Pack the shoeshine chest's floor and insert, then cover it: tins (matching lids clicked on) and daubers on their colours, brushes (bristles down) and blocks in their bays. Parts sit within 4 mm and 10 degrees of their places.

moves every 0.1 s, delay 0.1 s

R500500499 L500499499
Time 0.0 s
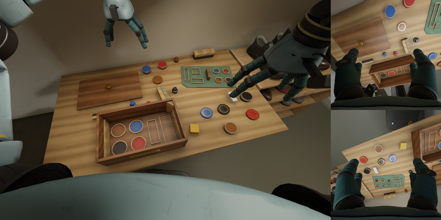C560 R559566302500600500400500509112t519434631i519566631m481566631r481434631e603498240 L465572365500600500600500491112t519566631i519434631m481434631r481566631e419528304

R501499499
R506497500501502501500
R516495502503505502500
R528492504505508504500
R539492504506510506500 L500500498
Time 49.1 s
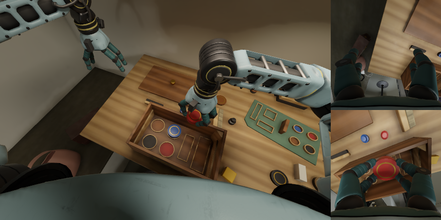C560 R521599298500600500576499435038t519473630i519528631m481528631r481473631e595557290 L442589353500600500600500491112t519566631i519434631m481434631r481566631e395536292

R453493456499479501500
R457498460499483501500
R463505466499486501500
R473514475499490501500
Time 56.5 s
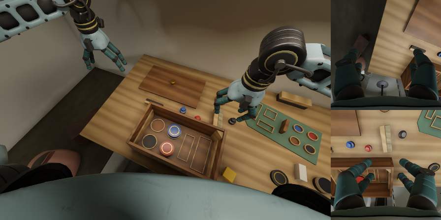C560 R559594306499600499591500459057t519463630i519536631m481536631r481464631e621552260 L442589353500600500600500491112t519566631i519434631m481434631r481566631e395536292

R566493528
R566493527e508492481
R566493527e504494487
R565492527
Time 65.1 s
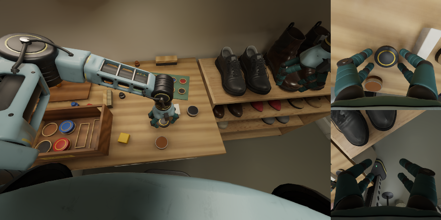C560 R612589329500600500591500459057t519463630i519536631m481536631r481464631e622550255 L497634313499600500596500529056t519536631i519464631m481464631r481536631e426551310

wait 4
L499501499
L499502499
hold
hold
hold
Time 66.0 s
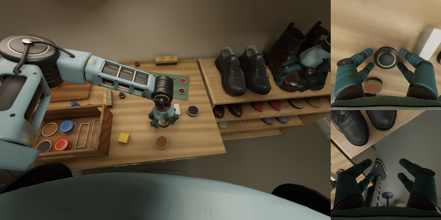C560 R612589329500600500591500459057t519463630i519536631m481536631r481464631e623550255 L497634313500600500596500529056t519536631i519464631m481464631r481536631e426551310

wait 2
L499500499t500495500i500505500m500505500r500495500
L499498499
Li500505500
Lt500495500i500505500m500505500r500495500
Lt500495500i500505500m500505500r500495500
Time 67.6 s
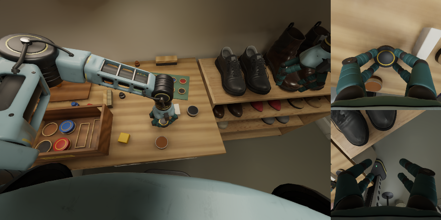C560 R612589329500600500591500459057t519463630i519536631m481536631r481464631e622550255 L497633313500600500596500529031t520523630i519476630m481477630r481524630e426550310

L499487499m500518495r500482495
L501479500500499500500
L507474501500497500500
L514474502500495500500
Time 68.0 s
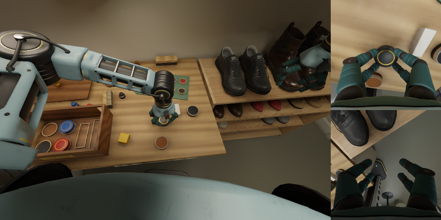C560 R612589329500600500591500459057t519463630i519536631m481536631r481464631e623550255 L498627313500600500595500530030t520523630i519476631m481477631r481524631e426548310

L522477505500493500500
L529480507500491500500
L538483509500489500500
L545486510500487500500
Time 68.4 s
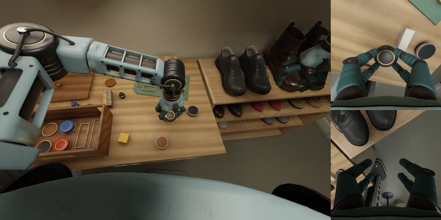C560 R612589329500600500591500459057t519463630i519536631m481536631r481464631e623550255 L508620316499600500592501540030t520523630i519476631m481477631r481524631e434546311

L551489512501486499500
L553493512501486499500
L549498511501488499500
L541503509501490499500
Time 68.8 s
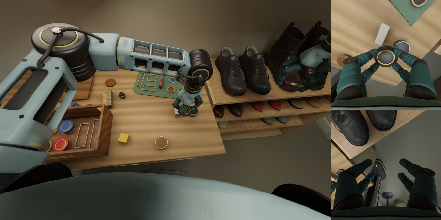C560 R612589329500600500591500459057t519463630i519536631m481536631r481464631e622550255 L526617320499600500584501554030t520523630i519477631m481477631r481523631e451547310

L529509507501493499500
L518514504
L508516502501498499500
L502514500
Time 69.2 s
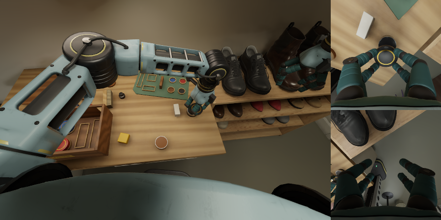C560 R612589329500600500591500459057t519463630i519536631m481536631r481464631e622550255 L534620322499600500581501559030t520523630i519476631m481477631r481523631e459549308

L499509500
hold
L499501499
hold
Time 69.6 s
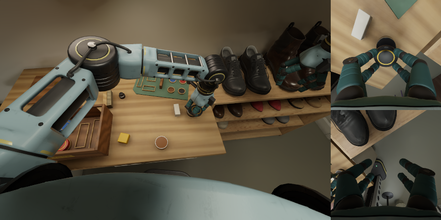C560 R612589329500600500591500459057t519463630i519536631m481536631r481464631e622550255 L534623322500600500580500560030t520523630i519476631m481477631r481523631e461551308

hold
L497500501
L495502504
L493504508
L492506509
L493508507500499499500
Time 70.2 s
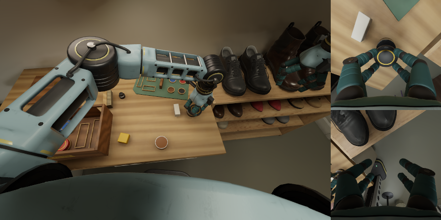C560 R612589329500600500591500459057t519463630i519536631m481536631r481464631e622550255 L533624323500600500580500560030t520523630i519476631m481477631r481523631e460552308

L496511503
L498511500
L499510499500500500500
hold
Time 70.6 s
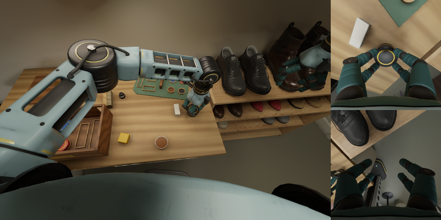C560 R612589329500600500591500459057t519463630i519536631m481536631r481464631e622550255 L532628325500600500580500560030t520523630i519476631m481477631r481523631e459554308

L499502499
hold
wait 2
L499505499
L499508499
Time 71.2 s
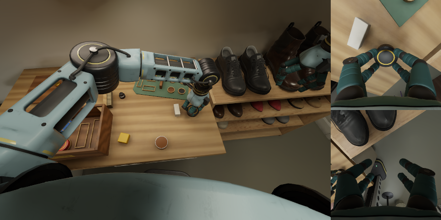C560 R612589329500600500591500459057t519463630i519536631m481536631r481464631e622550255 L532629326500600500580500560030t520523630i519476631m481477631r481523631e459554309

L499512499
L499515499
L499515499
L499514499
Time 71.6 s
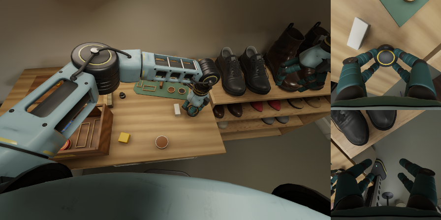C560 R612589329500600500591500459057t519463630i519536631m481536631r481464631e623550256 L532630327500600501580499560031t520523630i519477630m481477630r481524631e460555309

L499508499t499493498i500513497m500512497r500487497
L500501501500500500500t499497500i500506499m500505499r500494499
hold
Lt499496499i500508498m500508498r500492498
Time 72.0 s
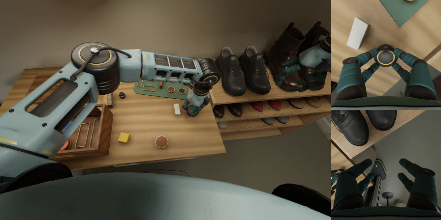C560 R612589329500600500591500459057t519463630i519536631m481536631r481464631e622550255 L532629326500600500580500560031t520523631i519476631m481476630r481523631e460554309

Lt499495498i500510497m500510497r500491497
Lt499494498i500512497m500511497r500490497
Lt499493498i500513497m500512497r500488497
L499499499t499492498i500514496m500514496r500487496
L498497499t499491497i500515495m500515495r500485495
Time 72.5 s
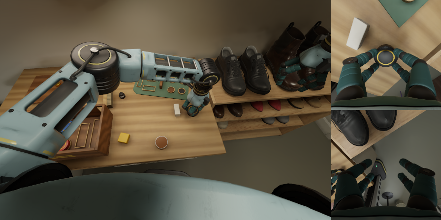C560 R612589329500600500591500459057t519463630i519536631m481536631r481464631e622550255 L532629326500600500580500560031t520523630i519476631m481477630r481523631e460554308

R499500499 Li500517495m500516495r500484495
Lt499490496i500518494m500517494r500483494
hold
L499499498499500500500
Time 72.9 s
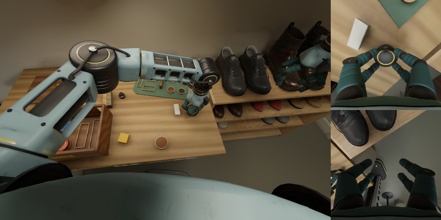C560 R612589329500600500591500459057t519463630i519536631m481536631r481464631e622550255 L532629326500600501580499560031t520523630i519476630m481477630r481523630e459554308

hold
L499499499
hold
hold
L499498499t499491498i500516495m500516495r500484495
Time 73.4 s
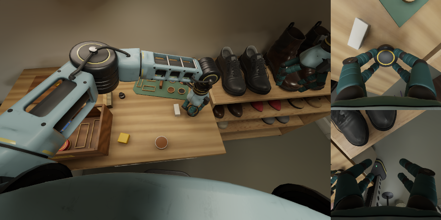C560 R612589329500600500591500459057t519463630i519536631m481536631r481464631e622550255 L532629326500600500580500560031t520523630i519476630m481477630r481523630e459554308

L499497499t499496499i500508498m500508498r500492498
L499497499t499503501i500499500m500499500r500501500
Lt499505501i500496501m500495501r500505501
Lt499506501i500495501
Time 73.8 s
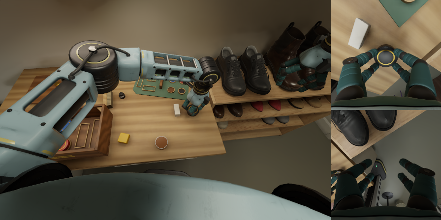C560 R612589329500600500591500459057t519463630i519536631m481536631r481464631e622550255 L532628326500600500580500560033t519525631i519476631m481476631r481524630e459554308

hold
Lt500501500i500498500m500498500
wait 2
L499499499t500508500i500492500m500492500r500508500
hold
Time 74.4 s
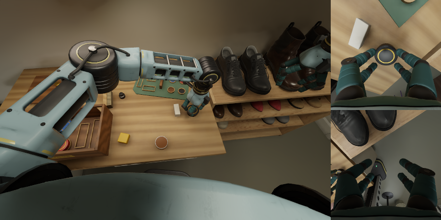C560 R612589329500600500591500459057t519463630i519536631m481536631r481464631e622550255 L532628326500600500580500560043t519530631i519471631m481471631r481529631e459554308

L499498499t500506500
hold
hold
hold
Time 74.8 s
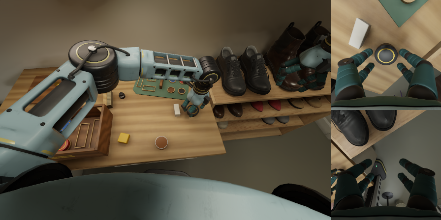C560 R612589329500600500591500459057t519463630i519536631m481536631r481464631e622550255 L532627326500600500580500560055t519536631i519464631m481464631r481535631e459554308

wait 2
L498499499
L498499499501501500500
L498502499
L499507499
L499511498
L499512499
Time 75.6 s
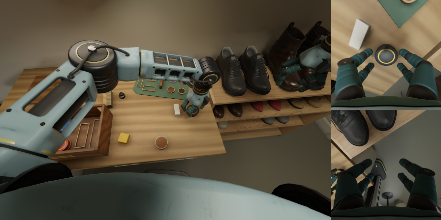C560 R612589329500600500591500459057t519463630i519536631m481536631r481464631e622550255 L531628326500600500580500560055t519536631i519464631m481464631r481535631e459554308

L499510499
hold
L499502499
hold
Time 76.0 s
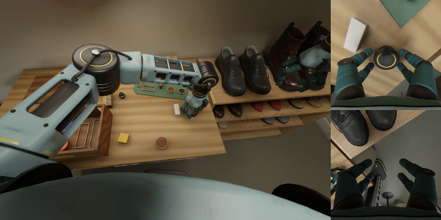C560 R612589329500600500591500459057t519463630i519536631m481536631r481464631e622550255 L532632325500600500580500560055t519536631i519464631m481464631r481535631e460556308

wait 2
Li500486500m500486500
hold
Li500487500m500488500
Li500491500m500491500
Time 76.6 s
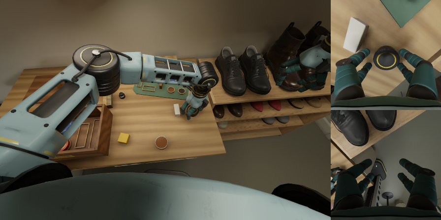C560 R612589329500600500591500459057t519463630i519536631m481536631r481464631e622550255 L532632326500600500580500560064t519536631i519456632m481456632r481535631e460556308

hold
hold
hold
hold
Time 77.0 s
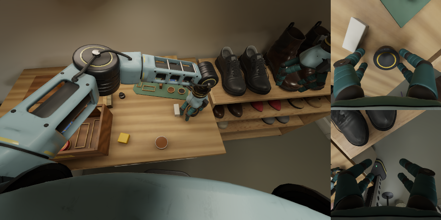C560 R612589329500600500591500459057t519463630i519536631m481536631r481464631e622550255 L532632326500600500580500560072t519536631i519447632m481447632r481535631e460556308

hold
Lt500483500r500489500
Lt500485501r500490500
Lt500485501r500490501
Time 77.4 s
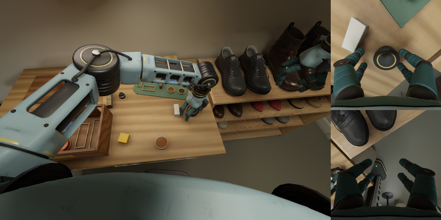C560 R612589329500600500591500459057t519463630i519536631m481536631r481464631e622550255 L532632326500600500580500560065t519528632i519447632m481447632r481531631e460556308

Lt500485499r500491500
Lt500484498r500490500
Lt500484497r500490499
Lt500484496r500490499
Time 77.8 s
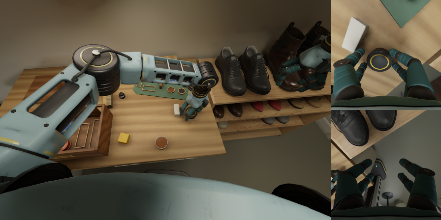C560 R612589329500600500591500459057t519463630i519536631m481536631r481464631e622550255 L532632326500600500580500560046t519509631i519447632m481447632r481520632e460556308

Lt500493497r500490498
Lm500503499r500490498
Lt500502499r500492498
Lt499505500m500507500r500493498
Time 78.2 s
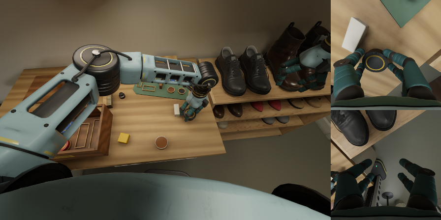C560 R612589329500600500591500459057t519463630i519536631m481536631r481464631e622550255 L532632326500600500580500560038t519501629i519447632m481443630r481510630e460556308

Lt499508501m500511501r500490497
Lt499508502m500513502r500489497
Lt500501501r500489496
L499500499
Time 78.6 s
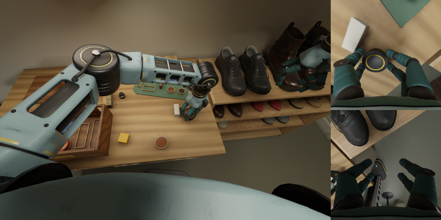C560 R612589329500600500591500459057t519463630i519536631m481536631r481464631e622550255 L532632326500600500580500560046t518509629i519447632m481445630r481509631e459556308

hold
L499496499
L499490499
L499482499
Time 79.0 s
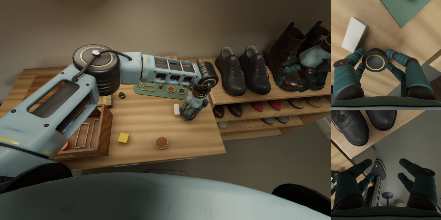C560 R612589329500600500591500459057t519463630i519536631m481536631r481464631e622550255 L532632325500600500580500560044t518507630i519447632m481445630r481508631e459555308

L499479499
L499483499
hold
hold
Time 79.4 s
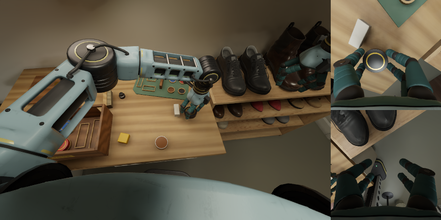C560 R612589329500600500591500459057t519463630i519536631m481536631r481464631e622550255 L532626326500600501580500560044t518507630i519447632m481445630r481508631e458553309

hold
L499499499
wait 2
L498493499
L497486499500499500500
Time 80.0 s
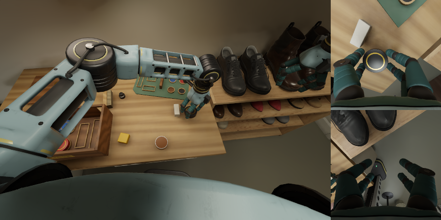C560 R612589329500600500591500459057t519463630i519536631m481536631r481464631e622550255 L531626326500600500580500560044t518507630i519447632m481445630r481508631e458552309

L490477498500498500500
L480472497500496501500
L465472496499495501500
L452474495499493501500
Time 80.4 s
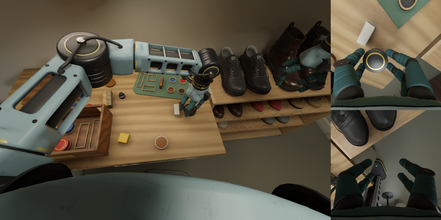C560 R612589329500600500591500459057t519463630i519536631m481536631r481464631e622550255 L529619325500600501579500561044t518507630i519447632m481445630r481508631e455549310

L442479494499492502500
L436483493499491503500
L434487493499490503500
L433489492499489503500
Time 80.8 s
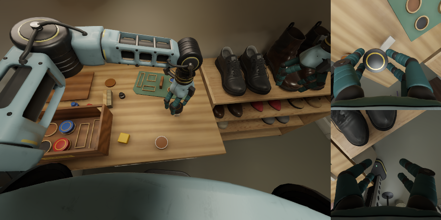C560 R612589329500600500591500459057t519463630i519536631m481536631r481464631e623550254 L508611324498600500572501569044t518507630i519447632m481445630r481508631e432542310

L433490491499488504500
L433491491499488504500
L433491490500487504500e447493477
L433491489500487504500e447493472
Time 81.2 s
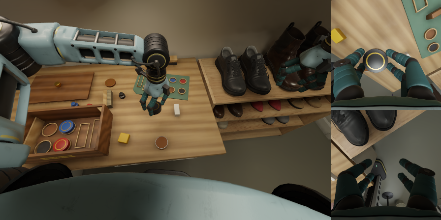C560 R612589329500600500591500459057t519463630i519536631m481536631r481464631e623550254 L486607321495600500562503579044t518507630i519447632m481445630r481508631e412540304

L433491488500486504500e448494467
L433491487499486504500
L433492486499486504500
L434492485500486504500
